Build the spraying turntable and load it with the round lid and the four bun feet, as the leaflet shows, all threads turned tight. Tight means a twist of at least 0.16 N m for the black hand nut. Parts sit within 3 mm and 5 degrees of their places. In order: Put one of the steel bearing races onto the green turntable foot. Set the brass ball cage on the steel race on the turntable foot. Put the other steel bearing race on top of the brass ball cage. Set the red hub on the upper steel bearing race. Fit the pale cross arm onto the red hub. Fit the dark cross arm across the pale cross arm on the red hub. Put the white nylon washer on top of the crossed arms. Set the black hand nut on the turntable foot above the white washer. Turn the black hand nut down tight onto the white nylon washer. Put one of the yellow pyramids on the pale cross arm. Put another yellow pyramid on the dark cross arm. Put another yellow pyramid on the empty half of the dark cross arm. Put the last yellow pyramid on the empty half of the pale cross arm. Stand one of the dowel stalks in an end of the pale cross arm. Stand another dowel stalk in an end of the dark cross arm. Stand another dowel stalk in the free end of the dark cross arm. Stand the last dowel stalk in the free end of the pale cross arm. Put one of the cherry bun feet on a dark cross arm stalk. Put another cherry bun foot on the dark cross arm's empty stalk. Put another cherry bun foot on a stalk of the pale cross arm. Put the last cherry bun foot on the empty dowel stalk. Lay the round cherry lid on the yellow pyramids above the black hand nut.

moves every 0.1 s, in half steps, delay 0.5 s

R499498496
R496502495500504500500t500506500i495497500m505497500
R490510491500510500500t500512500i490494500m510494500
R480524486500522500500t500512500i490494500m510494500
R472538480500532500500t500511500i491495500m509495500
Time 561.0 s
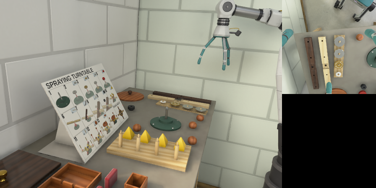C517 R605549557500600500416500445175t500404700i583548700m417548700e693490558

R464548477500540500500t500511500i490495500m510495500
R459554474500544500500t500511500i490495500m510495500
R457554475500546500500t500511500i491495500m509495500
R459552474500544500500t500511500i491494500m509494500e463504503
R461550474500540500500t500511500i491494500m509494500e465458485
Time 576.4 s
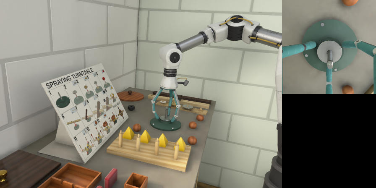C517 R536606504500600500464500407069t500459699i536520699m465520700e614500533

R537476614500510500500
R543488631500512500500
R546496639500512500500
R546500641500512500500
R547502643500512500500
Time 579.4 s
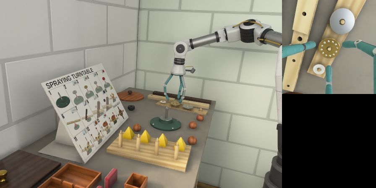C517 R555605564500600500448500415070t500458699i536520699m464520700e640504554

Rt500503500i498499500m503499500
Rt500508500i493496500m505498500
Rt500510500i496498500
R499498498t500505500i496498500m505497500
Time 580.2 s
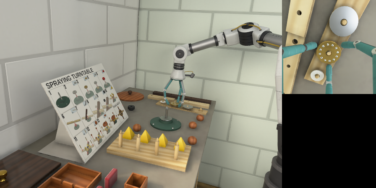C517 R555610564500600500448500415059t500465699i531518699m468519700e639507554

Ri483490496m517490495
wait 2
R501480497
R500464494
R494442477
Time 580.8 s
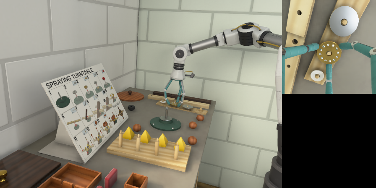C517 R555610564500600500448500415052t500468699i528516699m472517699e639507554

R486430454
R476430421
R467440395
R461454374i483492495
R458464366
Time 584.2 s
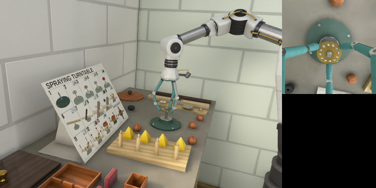C517 R536598503500600500448499415052t500468699i528516699m472517699e615495533

hold
hold
hold
hold
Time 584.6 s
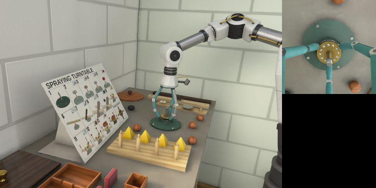C517 R536605503500600499448499415052t500468699i528516699m472517699e614498533

R499498498
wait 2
R501500497502500499500t500507498i492496498m508495498
Rt500501500i500500501m500500501
Rt500499500i501500500m499500500
Rt500498500i501500500m499501500
Rt500497500i501500499m499501499
Rt500497500i502501500m498501500
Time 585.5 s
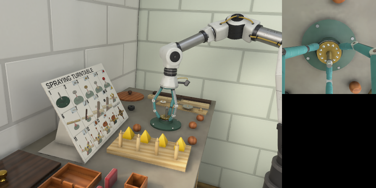C517 R536606503500600500448499415052t500468699i528516699m472517699e614498533

Rt500495500i504502500m496502500
R499498498
hold
Ri502501500
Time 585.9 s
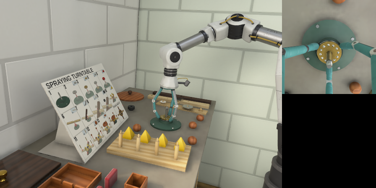C517 R536606503500600500448500415057t500466699i530518699m469518699e614498533

hold
hold
R503478501t500499500
R510460511t500497500i502501500m497501500
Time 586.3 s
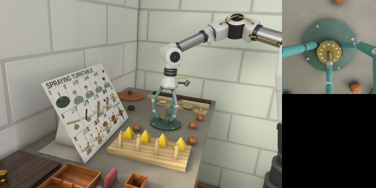C517 R536606503500600500448500415066t500461699i534520699m466520699e613498533

R529452540
R549460572m498501500
R568476599
R580490616
R586500620
R586504622
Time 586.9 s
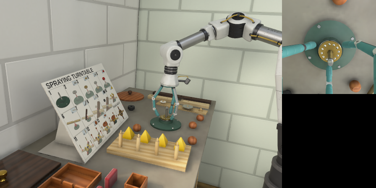C517 R538601505500600500448500415070t500458699i536521699m464521699e616496534

R586506622
R586506622
R582506617e590510544
R578506610e583508536
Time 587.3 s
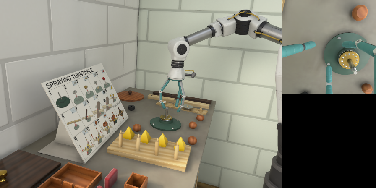C517 R549599522499600500448500415071t500458699i536521699m463521699e630493544

R565504591
R548502570
R530500542
hold
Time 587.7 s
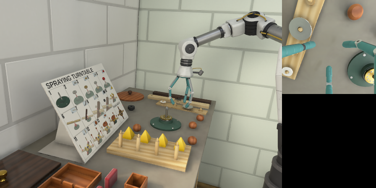C517 R563600542499600500448500415071t500458699i536521699m463521699e645494553

hold
hold
hold
hold
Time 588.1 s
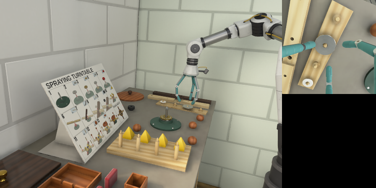C517 R572601555500600500448500415071t500458699i536521699m463521699e655495557

R499508496
R499520496
R501534496
R501542497
R499540498
R499534498
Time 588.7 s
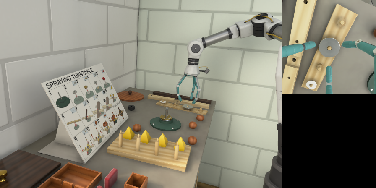C517 R572601556500600500448500415071t500458699i536521699m463521699e655495557

R499522496
hold
hold
R501500497t500502500i498499500m502499500
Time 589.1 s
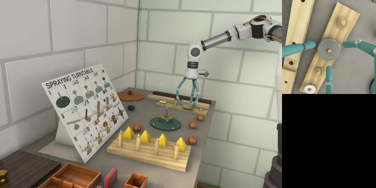C517 R572607556500600500448500415071t500458699i536521699m463521699e654498558

Rt500508500i493496500m507496500
Rt500502500i498499500m503498500
Rt500506500i492495499m509495499
Rt500502500i498499500m503499500
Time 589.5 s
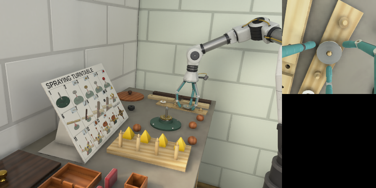C517 R572610556500600500448500415071t500458699i536521699m463521699e654500558

Rt500504501i496498501m504498501
Rt500501500i499499500m502499500
Rt500506499i491495498m509495498
Rt500511497i485492496m515491495
Rt500513497i483491496m517490495
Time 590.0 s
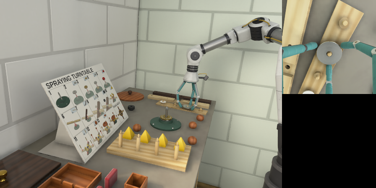C517 R573610556500600500448500415060t500463699i532518699m469518699e654500558

hold
Rt500511498
Ri484493496
hold
hold
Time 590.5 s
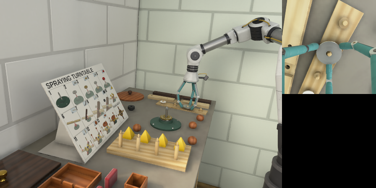C517 R573611556500600500448500415052t500467699i528516699m472516699e654500558

R499480496
R495464493
R483444476
R469436454
R450438425
R436446404
R427454390e424472459
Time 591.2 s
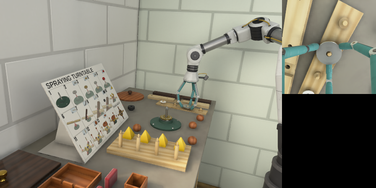C517 R572610556500600500448500415051t500468698i528515699m472516699e654500558

R423458385
R421460382
R421462382
R421462382i484494496
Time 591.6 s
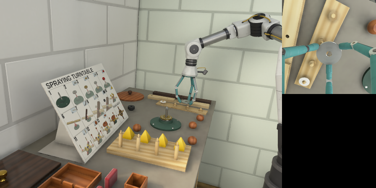C517 R566599547500600500448500415051t500468698i528515699m472516699e649494555

R422462384
R425464387
R430470395
R444486414
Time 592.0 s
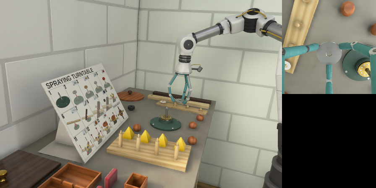C517 R554593529500600501448501415051t500468698i528515699m472516699e635490547

R460500436
R478506461
hold
hold
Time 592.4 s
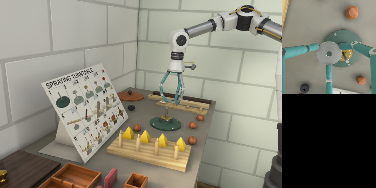C517 R541588511500600500448501415051t500468698i528516699m472516699e622488537

hold
hold
hold
R501502497
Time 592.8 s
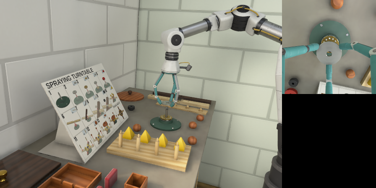C517 R536588503500600500448500415051t500468698i528516699m472516699e617489532

R501510497
R501520497
R501526497
R501528497
R499530498
R499530498
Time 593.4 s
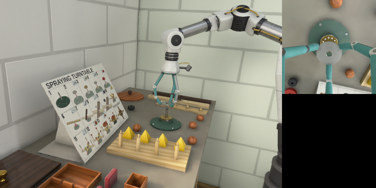C517 R536589503500600500448500415051t500468698i528516699m472516699e617489532

R499536498
R499542498
R499546498
R499546498
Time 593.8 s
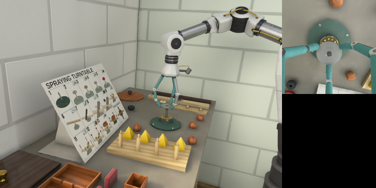C517 R536593503500600500448500415051t500468698i528516699m472516699e616492532

R501532497
hold
hold
hold
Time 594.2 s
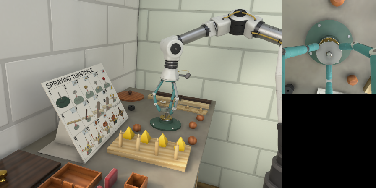C517 R536599503500600500448500415051t500468698i528516699m472516699e614495533

hold
Rt500505499i492497498m509496498
Rt500499500i500500501m500500501
R499498496i501500500m499500500
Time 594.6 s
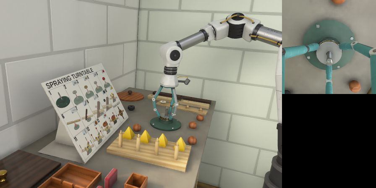C517 R536604503500600500448500415051t500468698i528516699m472516699e614498533

Rt500498500i501501500m499500500
Rt500498500i501501499m499501499
Rt500497500i502502500m498501500
Rt500495500i505503500m495503500
hold
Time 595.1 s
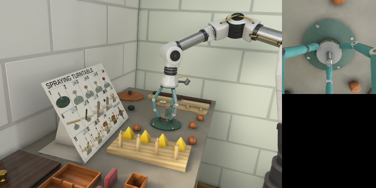C517 R536604503500600500448500415055t500467699i529517700m470517700e614498533

Rt500497501i504502500
hold
hold
hold
R503480503
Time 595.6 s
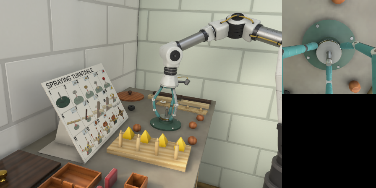C517 R536604503500600500448500415061t500463699i531519699m468518699e614498533

R509462512t500499500
R524454538
R545460567
R562476595
R572488610e581486560
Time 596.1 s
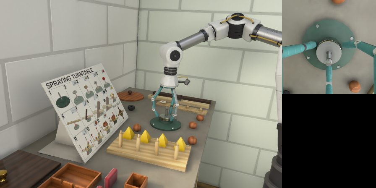C517 R536604503500600500448500415068t500460700i535520699m465520699e614497533

R576496617
R579500618
R579502620
R579502620
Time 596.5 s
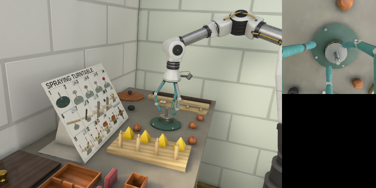C517 R542598512500600500448500415068t500459699i535521699m465520699e621493538

R577502619
R577502619
R577502619
R579502618
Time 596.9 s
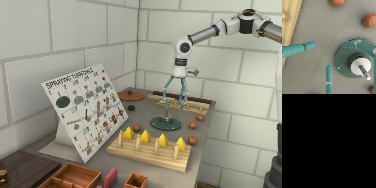C517 R554598531499600500448500415068t500459699i535520699m465520699e636492548

R579502618
R577502619
R575502613e566518519
R570502607e560526519
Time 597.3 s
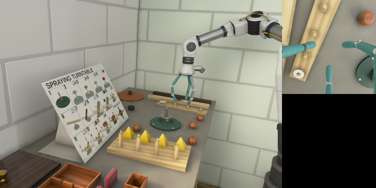C517 R566598551500600500448500415068t500459699i535520699m465520699e650494555

R557500588
R543500567e539532514
R525498540
hold
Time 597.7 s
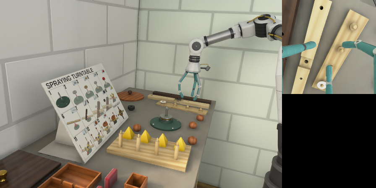C517 R579599570500600500448500415068t500459699i535520699m465520699e663496559

R504498505
hold
hold
hold
